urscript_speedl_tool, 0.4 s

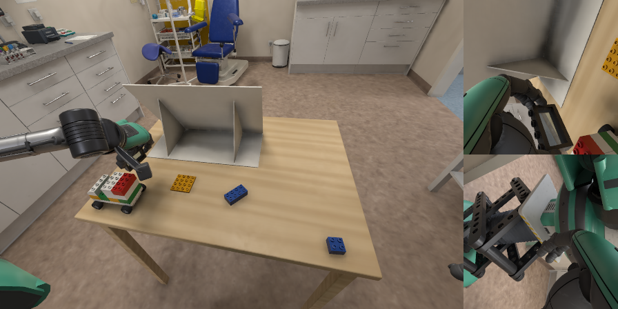R 211 250 27, -43 88 21, -44 0 -90, 76, tips 15 1 124, 24 92 125, 6 92 125, -10 40 66, -21 39 60. L -287 339 384, -52 82 24, -43 -1 -90, 58, tips 16 -11 124, 24 -83 125, 6 -84 125, -10 -43 56, -22 -41 51. Base. Head 20 32. Camera 490, -5 68 73, 100 7 0

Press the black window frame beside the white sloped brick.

speedl(in_tool([0.000, 0.000, 0.000, 0.00, 0.00, 0.00]), a=5) # right
rq_move(53) # right
set_thumb([0.000, 0.000, 0.000]) # right
set_index([0.000, 0.000, 0.000]) # right
set_middle([0.000, 0.000, 0.000]) # right
set_ring([0.000, 0.000, 0.000]) # right
set_little([0.000, 0.000, 0.000]) # right
speedl(in_tool([-0.111, 0.105, 0.100, -0.27, 0.02, -0.36]), a=5) # left
rq_move(141) # left
set_thumb([0.000, 0.000, 0.000]) # left
set_index([0.000, 0.000, 0.000]) # left
set_middle([0.000, 0.000, 0.000]) # left
set_ring([0.000, 0.000, 0.000]) # left
set_little([0.000, 0.000, 0.000]) # left
set_base([0.000, 0.000, 0.000])
set_head([0.00, 0.00])
